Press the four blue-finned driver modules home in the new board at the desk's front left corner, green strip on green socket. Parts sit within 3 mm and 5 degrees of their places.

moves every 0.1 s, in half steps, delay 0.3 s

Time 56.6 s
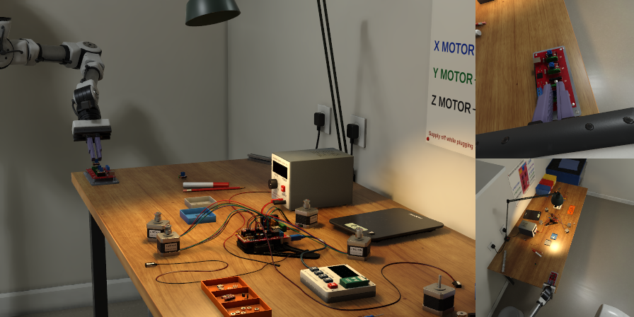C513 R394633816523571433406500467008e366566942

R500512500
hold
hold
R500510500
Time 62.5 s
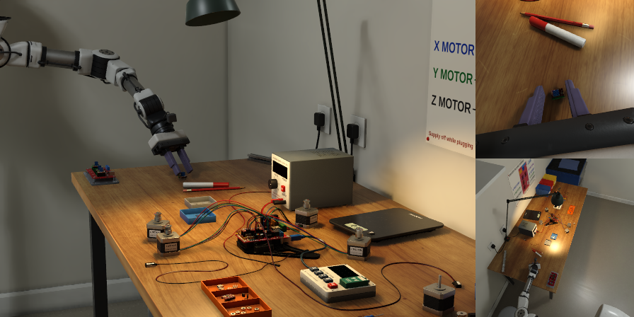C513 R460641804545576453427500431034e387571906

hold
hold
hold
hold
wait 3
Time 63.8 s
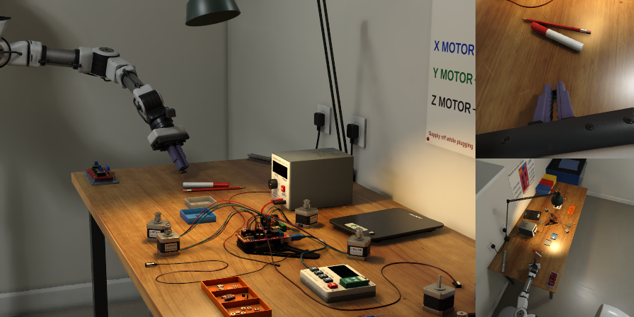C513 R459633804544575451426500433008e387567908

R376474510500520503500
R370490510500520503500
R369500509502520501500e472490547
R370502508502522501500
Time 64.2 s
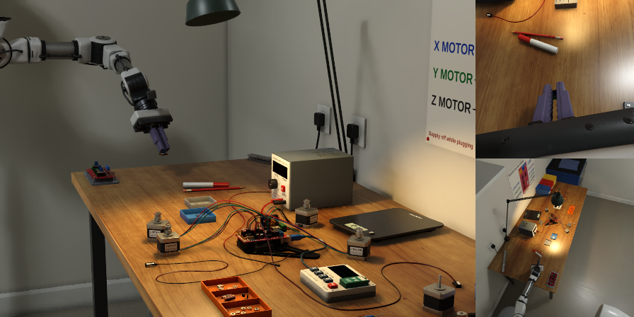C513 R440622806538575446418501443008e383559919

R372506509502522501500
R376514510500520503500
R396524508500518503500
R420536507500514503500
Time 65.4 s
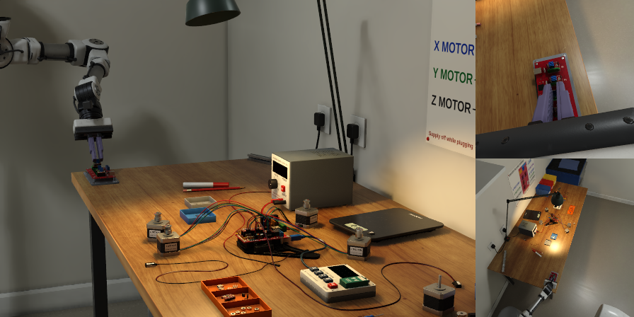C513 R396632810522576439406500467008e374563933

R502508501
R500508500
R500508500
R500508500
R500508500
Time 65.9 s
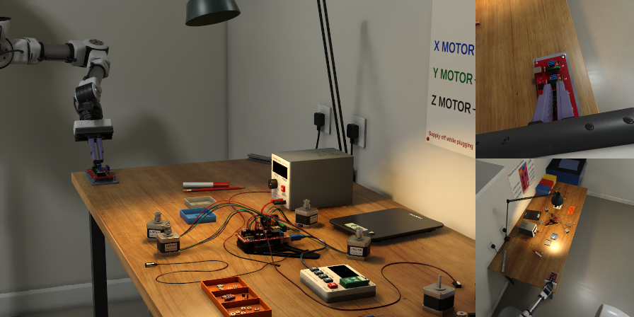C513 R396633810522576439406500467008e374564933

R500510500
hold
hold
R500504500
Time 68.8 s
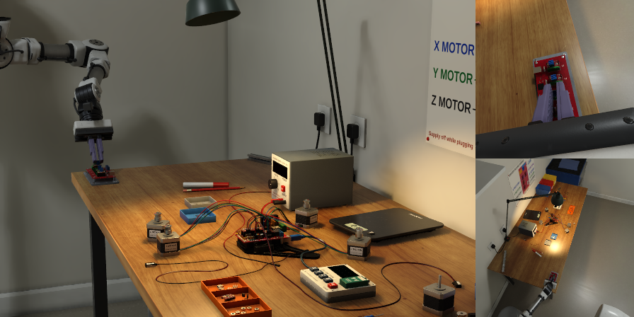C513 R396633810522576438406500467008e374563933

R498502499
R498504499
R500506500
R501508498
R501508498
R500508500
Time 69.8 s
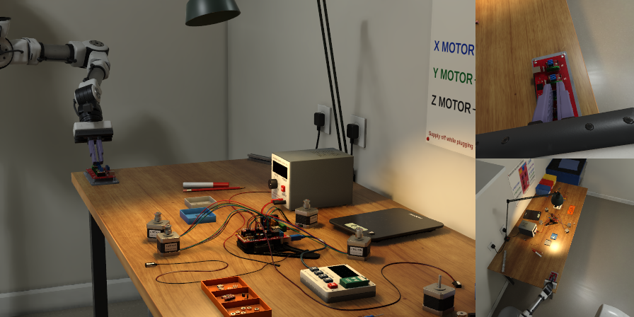C513 R396635810522576438406500467008e374565933

hold
R500506500
R500512500
R500516500
R500520500
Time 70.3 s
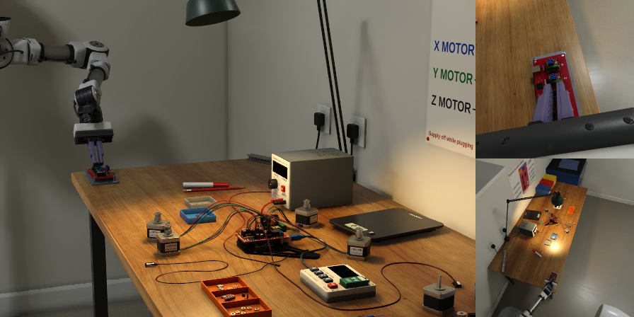C513 R396635810522576438406500467008e374566933

R500522500
hold
hold
R500516500
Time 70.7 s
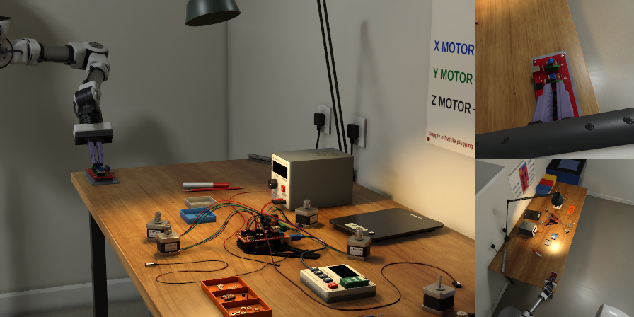C513 R396635810522575437406501467008e373567933

R500510500503500503500
R500502500e503498497
R500500500e501500498
hold
hold
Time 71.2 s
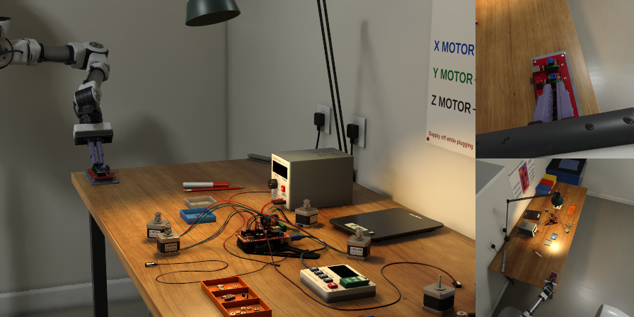C513 R396635810522575438406500467008e373566933

hold
R500498500
hold
R500496500
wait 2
R500498500500500500512
hold
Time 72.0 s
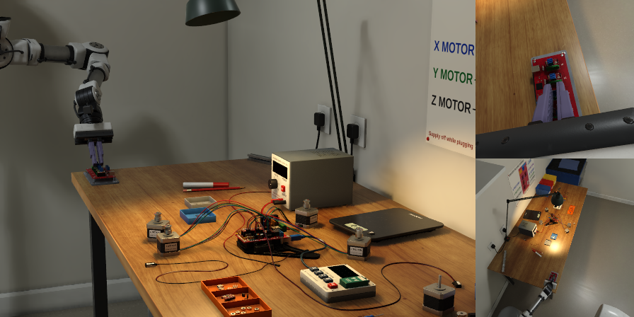C513 R396635810522576438406500467008e373566933

hold
hold
hold
hold
hold
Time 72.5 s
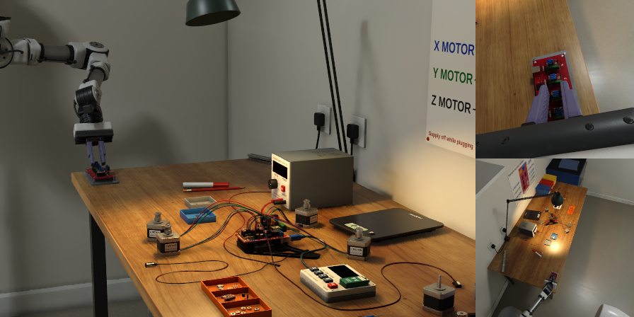C513 R396635810522576438406500467020e374566933

R499484502500498500500
R499462504500494500500
R495444516500484500500
R490436531500474500500
R487428544500466500500
R485426547500462500500
R487438541500468500500
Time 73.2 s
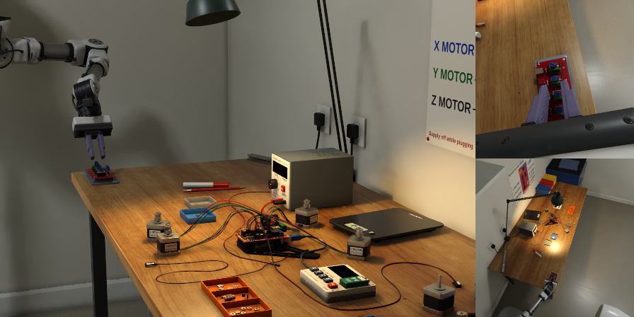C513 R396627812526576440408500460020e371563936

R490456531500476500500
R495478516
Re497502503
hold
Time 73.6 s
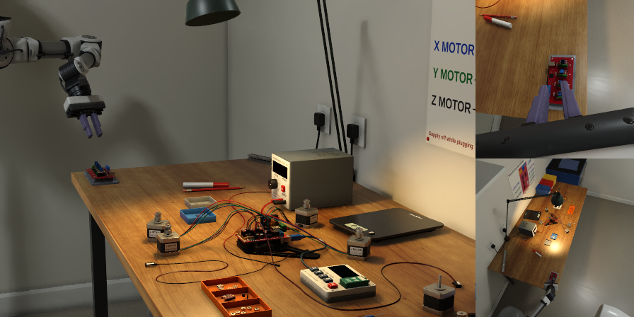C513 R393613821540575447420500440020e366559942

hold
hold
hold
R501500498
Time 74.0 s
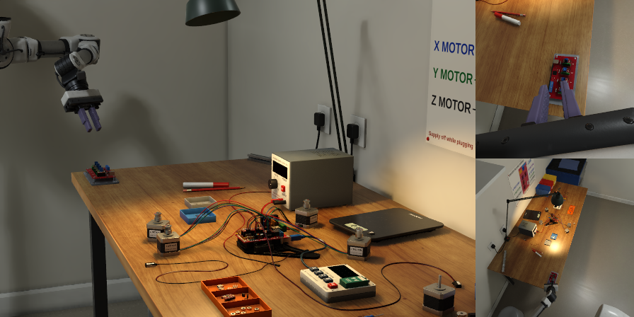C513 R393611822541575449422500437020e366559942

hold
hold
hold
hold
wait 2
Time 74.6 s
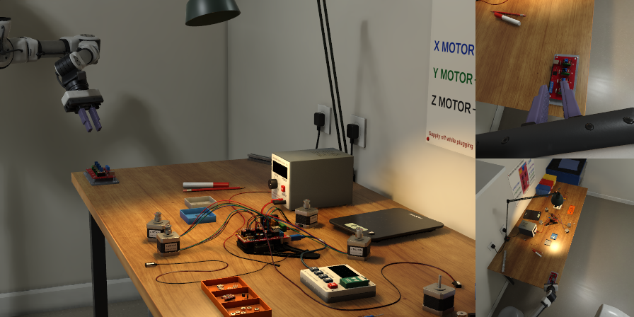C513 R393611822541575449422500437020e366559942

hold
hold
hold
hold
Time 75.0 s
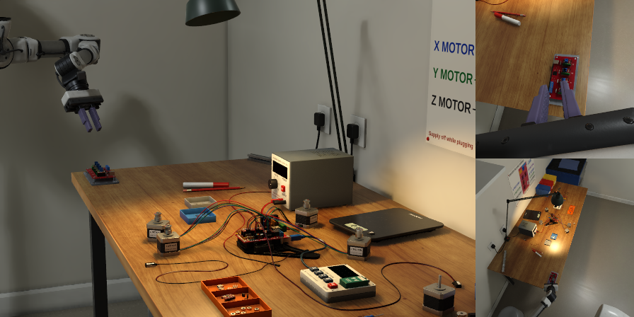C513 R393611822541575449422500437020e366559942

hold
hold
hold
hold
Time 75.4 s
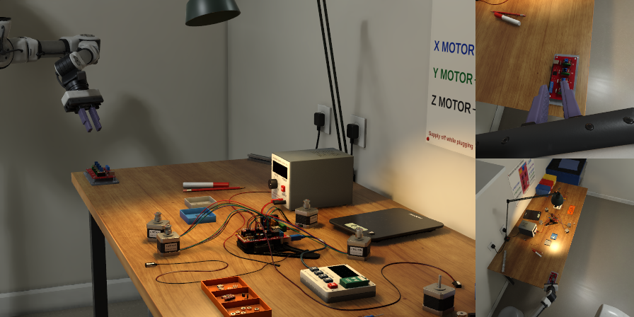C513 R393611822541575449422500437020e366559942

done
